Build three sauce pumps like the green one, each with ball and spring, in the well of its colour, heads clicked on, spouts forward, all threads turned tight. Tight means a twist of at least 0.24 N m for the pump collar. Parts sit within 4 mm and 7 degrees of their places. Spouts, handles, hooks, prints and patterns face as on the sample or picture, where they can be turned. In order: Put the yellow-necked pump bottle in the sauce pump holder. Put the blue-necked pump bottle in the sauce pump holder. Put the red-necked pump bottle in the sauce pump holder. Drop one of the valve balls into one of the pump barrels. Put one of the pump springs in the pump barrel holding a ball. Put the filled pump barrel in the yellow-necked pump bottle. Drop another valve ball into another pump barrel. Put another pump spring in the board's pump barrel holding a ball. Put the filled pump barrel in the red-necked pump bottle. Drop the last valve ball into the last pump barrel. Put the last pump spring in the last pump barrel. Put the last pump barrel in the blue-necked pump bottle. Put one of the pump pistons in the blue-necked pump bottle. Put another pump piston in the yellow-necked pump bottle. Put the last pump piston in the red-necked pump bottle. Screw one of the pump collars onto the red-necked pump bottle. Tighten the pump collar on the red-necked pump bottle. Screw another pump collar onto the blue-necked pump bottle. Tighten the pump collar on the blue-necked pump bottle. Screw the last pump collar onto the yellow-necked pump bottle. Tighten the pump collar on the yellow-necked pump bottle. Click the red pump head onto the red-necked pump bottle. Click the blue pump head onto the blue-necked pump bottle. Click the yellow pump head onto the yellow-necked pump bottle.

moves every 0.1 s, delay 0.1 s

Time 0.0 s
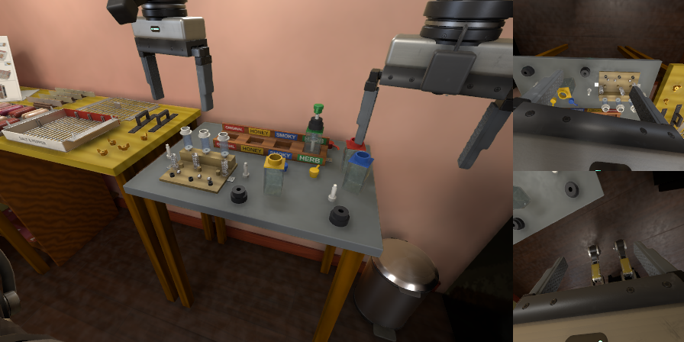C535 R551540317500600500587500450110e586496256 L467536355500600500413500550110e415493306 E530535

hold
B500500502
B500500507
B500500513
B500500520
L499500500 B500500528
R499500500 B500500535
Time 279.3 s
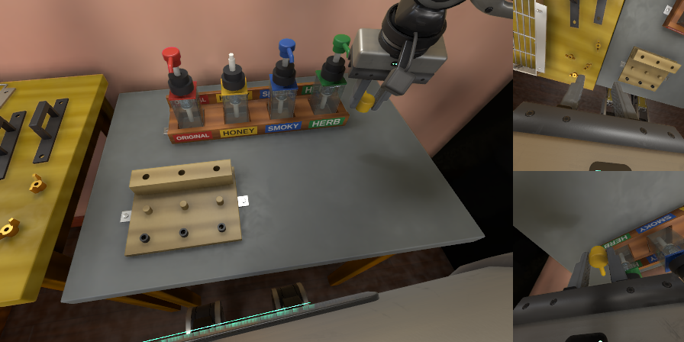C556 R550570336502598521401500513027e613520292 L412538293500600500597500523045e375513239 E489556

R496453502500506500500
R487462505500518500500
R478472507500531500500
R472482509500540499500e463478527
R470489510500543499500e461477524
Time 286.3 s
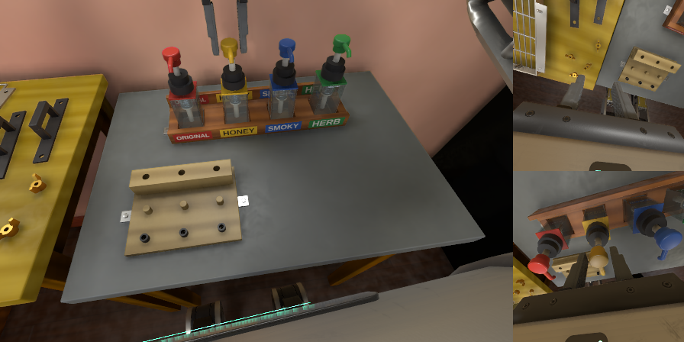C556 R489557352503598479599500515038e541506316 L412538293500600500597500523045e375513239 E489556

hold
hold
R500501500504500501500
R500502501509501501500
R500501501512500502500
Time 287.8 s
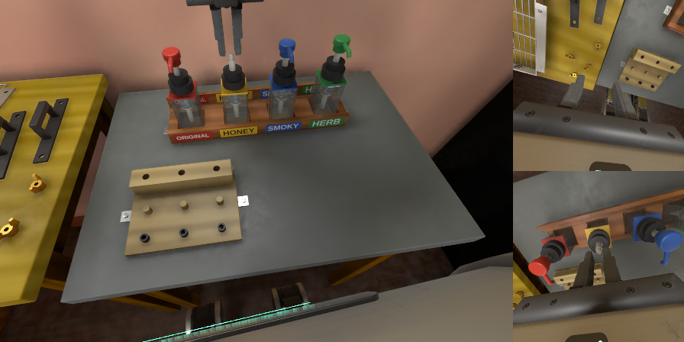C556 R489558353500600500599500515001e551500315 L412538293500600500597500523045e375513239 E489556

hold
hold
hold
hold
hold
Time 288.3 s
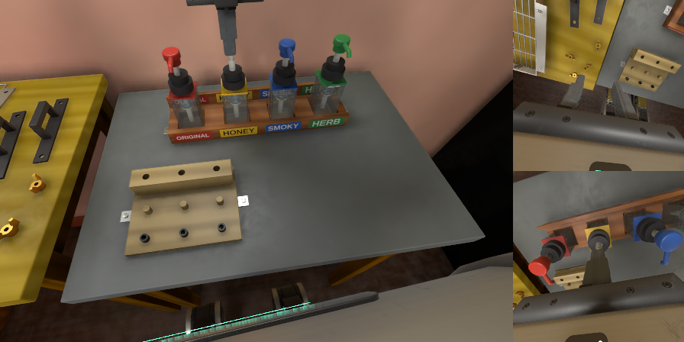C556 R489558353500600500599500515000e551500315 L412538293500600500597500523045e375513239 E489556

hold
hold
hold
R499493507500500500540
R498487516500500500540
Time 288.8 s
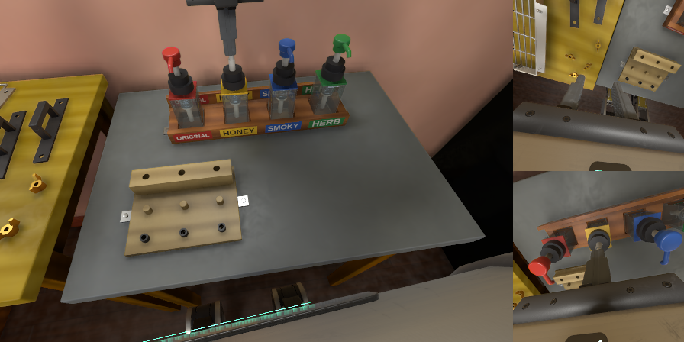C556 R489558353500600500599500515001e550500315 L412538293500600500597500523045e375513239 E489556

R496487523500500500540
R496490526500500500532
R497493521
R498496514
hold
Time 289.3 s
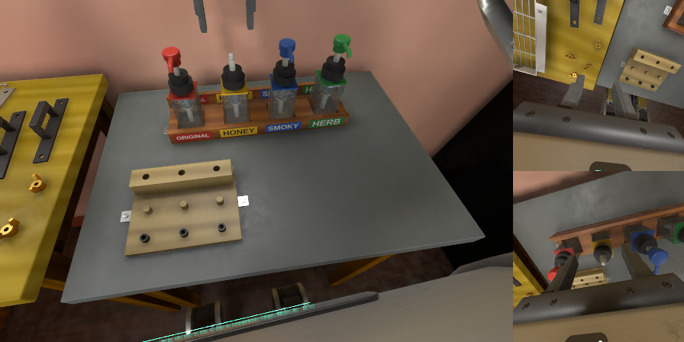C556 R487552364500600500599500515072e540503315 L412538293500600500597500523045e375513239 E489556

hold
R500499500
hold
R501499499500500500538
R506495493500498500500
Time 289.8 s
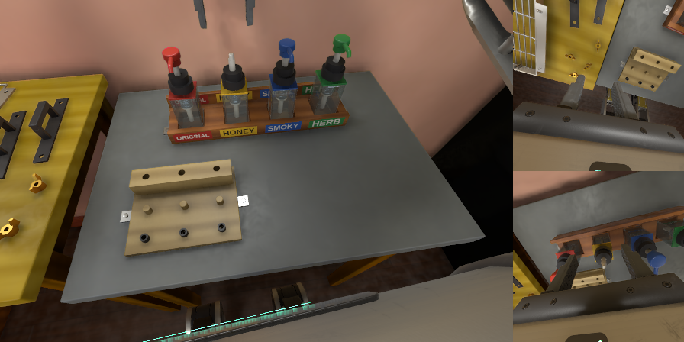C556 R487552365500600500599500515072e538504315 L412538293500600500597500523045e375513239 E489556

R514490486500495500500e526484499
R526485477500491500500e543478497
R535485470500488500500e554479495
R541491467500486500500e559486492
R544499467500484500500e559494490
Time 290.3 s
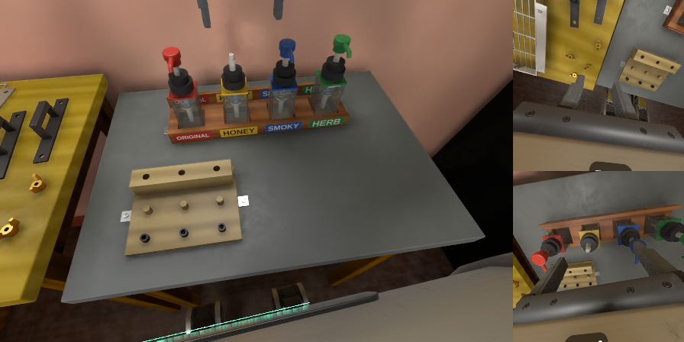C556 R497546356500600501596500527110e556496314 L412538293500600500597500523045e375513239 E489556

R546503469500482500500e558500487
R547504472500481500500e556504484
R548505473501481501500e554508481
R548507474501481501500e553512477
R548508474501481501500e550515474
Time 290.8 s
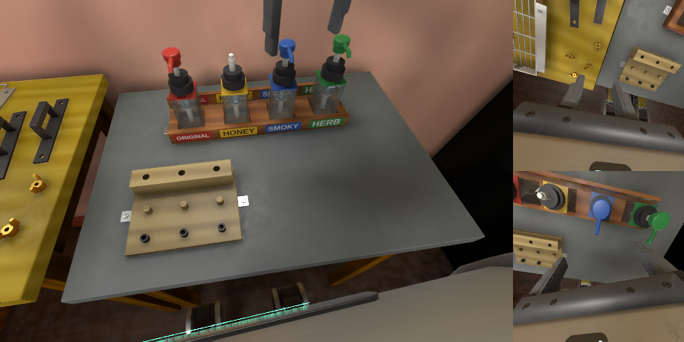C556 R524548339498600503581500559110e592497303 L412538293500600500597500523045e375513239 E489556

R549508475501481501500
R549508475501481501500
R548508474501482501500
R548509475501483501500
R548509475501483501500
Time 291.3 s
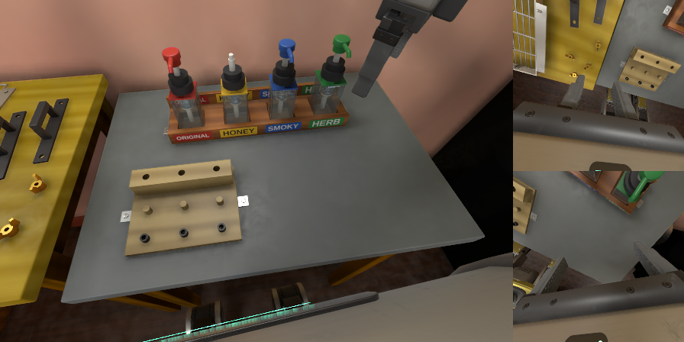C556 R547552326494600504559500581110e612507289 L412538293500600500597500523045e374513239 E489556

R549510476501484501500
R549511477500485502500
R549512477500486502500
R548512477500486502500
R548513476500485501500e506539453
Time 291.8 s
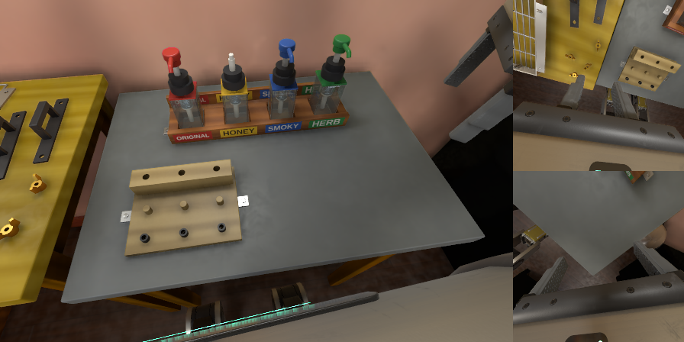C556 R573557314489599504533500594110e627526264 L412538293500600500597500523045e374513239 E489556

R547514475500485502500e501533453
R545514472500486502500e498522449
R545513469500487502500e495509447
R542513465500487502500e492501446
R538513462500487502500e489494446
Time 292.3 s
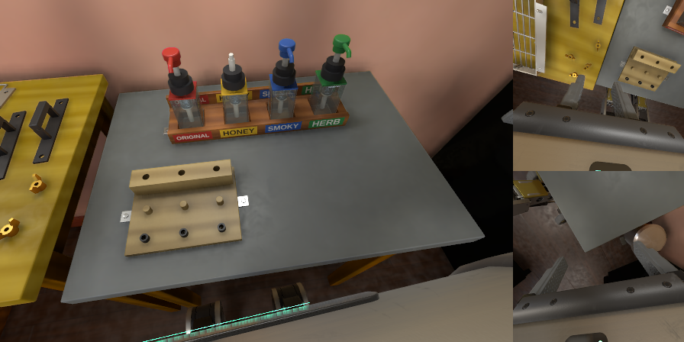C556 R599565297483599501505500600110e627540231 L412538293500600500597500523045e375513239 E489556

R534512460500487502500e486487449
R531510459500488501500e483481452
R526509463500490501500e483477460
R520507469499492501500e485477469
R512505479499495501500e489483479
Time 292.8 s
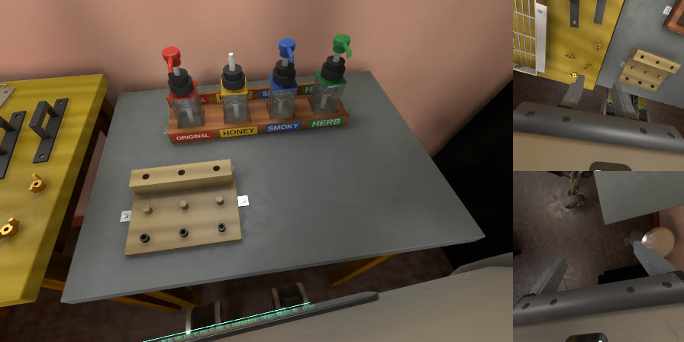C556 R615570278480598497486500599110e620533210 L412538293500600500597500523045e375513239 E489556

R507504487500497501500e493489489
R503502494500498500500
R501500498
R500500500
hold
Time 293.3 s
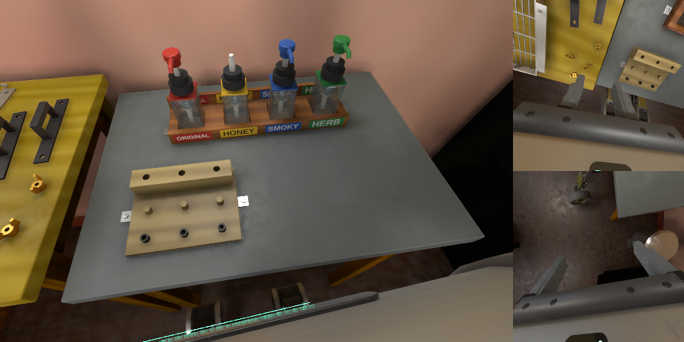C556 R619572272480598496480500598110e617528204 L412538293500600500597500523045e374513239 E489556

R499500502500501500460 L498500500
R494498509500503500460 L490503498500498500500
R487495519500506499460 L479507496500496500500
R479492531500509498471 L465511493500494500500
R473491539500512497500 L455513490500492500500
R468490542500514497500e519497539 L451515486500490500500
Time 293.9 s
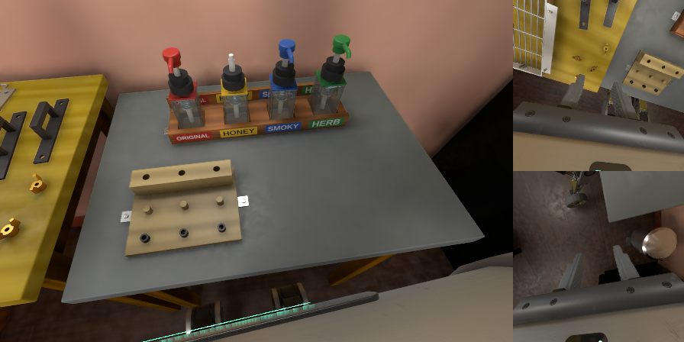C556 R614570280481598497488500599044e620527210 L403541291500600500596500528045e373516233 E489556

R465489541500515497500 L451516483500488500500
R463488540501516498500 L453517479500486500500
R461488537500516498500 L456517476500484501500
R459488534500516498500 L464517473500482501500
R458487531500516498500 L474517471500481500500
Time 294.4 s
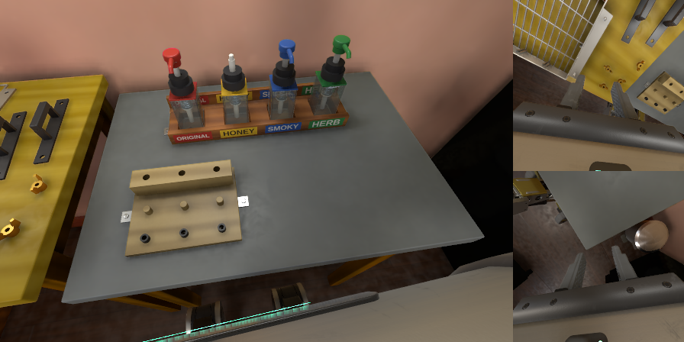C556 R592564303487599502518500598044e629524240 L376551280500600500585500553045e372525212 E489556

R456486529500516498500 L485517469500481500500e507513469
R455486527499516498500 L493516468499482500500e509516469
R454486525499516498500 L497515468499482500500e509512471
R454485524499516498500 L499513467499481499500e512506468
R453486523500516499500 L499513466498481498500e514500466
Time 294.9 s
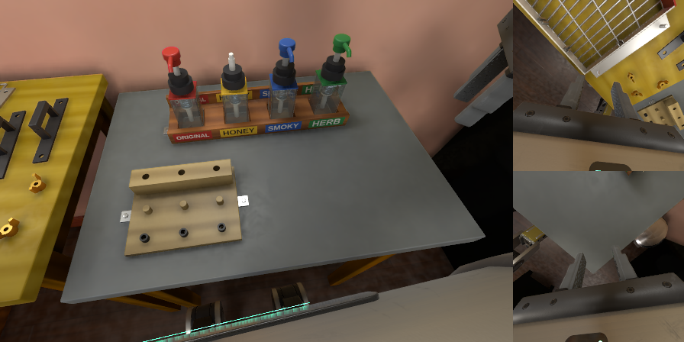C556 R568555317492600504545500589044e623525275 L370558263501600499562500579045e377531195 E489556

R451488523500516499500 L499512467498481497500e516495466
R451491523499516499500 L500511467498481497500
R451492522498517499500e462487545 L500510467499482497500e520488467
R451495522499518499500e462479537 L500511466499482496500e524481468
R451497522499518499500e459478532 L499509466499482496500e524477469
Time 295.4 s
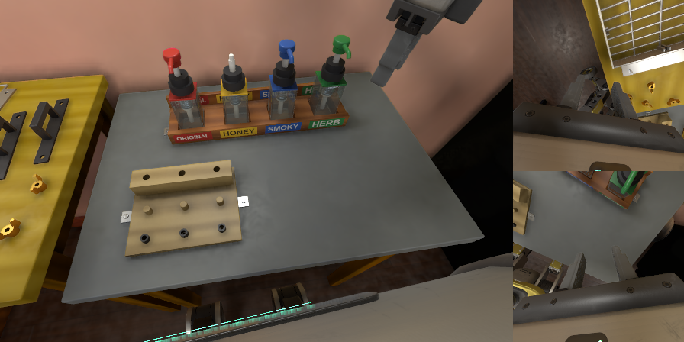C556 R542550329496600503570501571044e604520302 L370565245506600498531500595045e388526177 E489556

R453500520499518499500 L500509467499482496500e525482473
R456501518499519499500 L500509467499482497500
R458501516499519499500 L501509467499482496500
R458500516499519500500 L501508469500482496500
R457501516499519500500 L500507473500485497500
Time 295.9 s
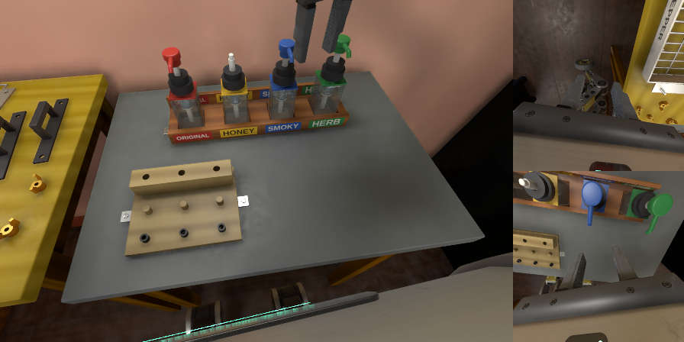C556 R518550339500600502590500543044e581515315 L370570227514599500497500600045e401521164 E489556

R456501517499519500500 L500505478500488498500
R454502519499516500500 L500503485500491498500
R456503521500513500500 L500502491500495499500
R465509520500508500500 L500501496500498499500
R476514517
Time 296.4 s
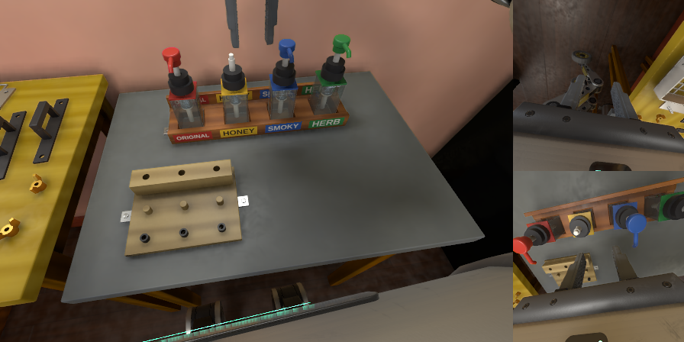C556 R495551349500600500599500515044e556514319 L370572218517599503480500598045e407521161 E489556

R487514512 L500500500500500500500
R493511507
R498506503
R499502501e501497499
hold
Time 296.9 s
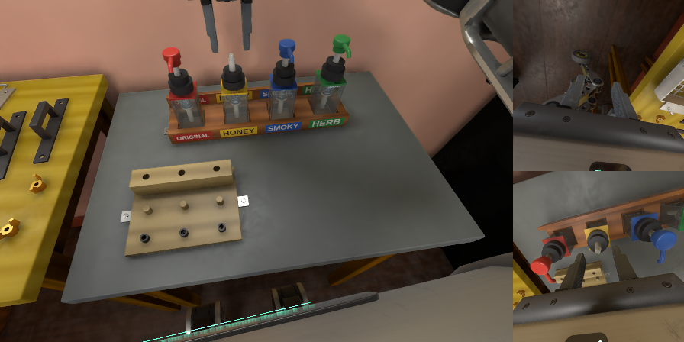C556 R489557353500600499599500514044e551515319 L370572218517598503480500598045e407521161 E489556

hold
R500509500500502500500
R500518500500503500500
R500524500500503500500
R500524501
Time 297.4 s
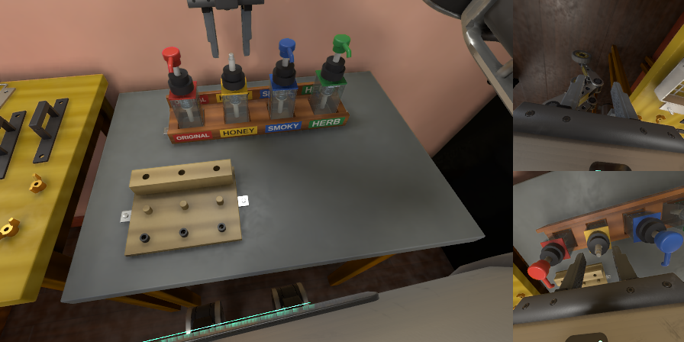C556 R489560354500600500599500512044e552517320 L370572218517598503480500598045e407521161 E489556

R500519500
R500512500
hold
R500502500
hold
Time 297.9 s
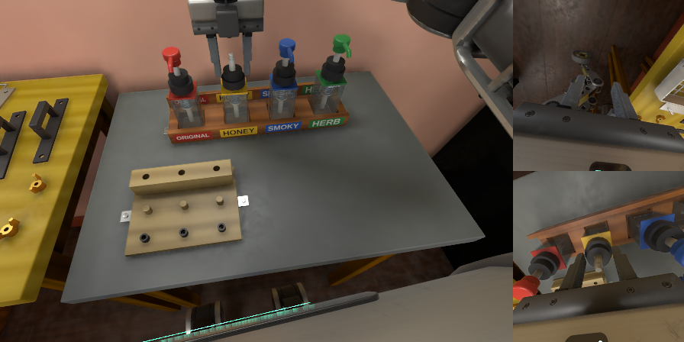C556 R489569354500600500599500510044e552521320 L370572218517598503480500598045e407521161 E489556

R500500500
R500500500500500500486
hold
hold
hold
R500500500500500500493
R500500500500500500504
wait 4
R500493500
R500485500
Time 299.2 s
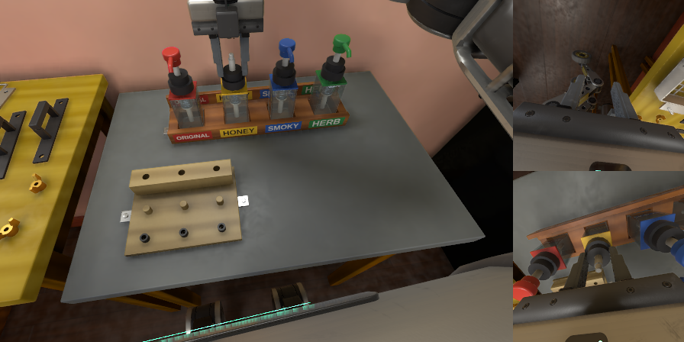C556 R489569354500600500599500510035e552521320 L370572218517598503480500598045e407521161 E489556

R500477500
R500472499
R502473494
R504477487
R509484476e517491499
